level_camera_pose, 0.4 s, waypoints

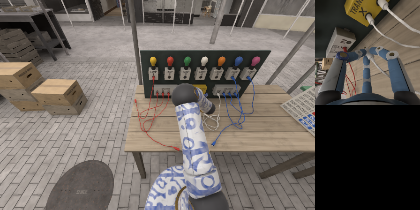R 242 652 672, -20 56 80, 20 83 -52, 12, tips 0 -12 145, 15 6 146, -13 5 146. Base. Head 0 46. Camera 774, 0 72 70, 100 0 0
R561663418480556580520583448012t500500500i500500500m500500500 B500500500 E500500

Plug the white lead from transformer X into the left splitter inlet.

R541667431509552585528580447000t500501499i494499497m507500497 E499500
